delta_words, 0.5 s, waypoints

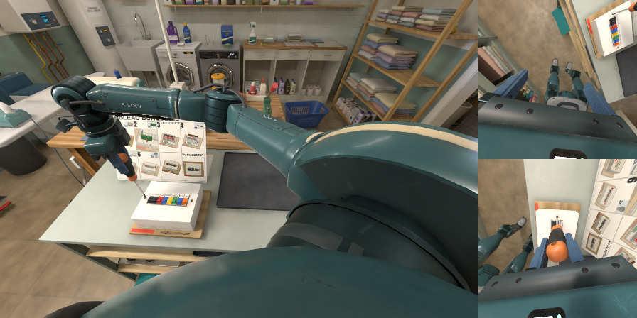R -333 357 342, -1 100 0, -22 0 98, 32. L -334 162 24, 0 100 -1, 70 1 71, 109. Base. Head -45 44. Camera 625, 0 70 72, 100 0 0

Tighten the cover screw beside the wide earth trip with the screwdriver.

R left 4 away 4 ccw 66 close 32 L right 0 tipaway 0
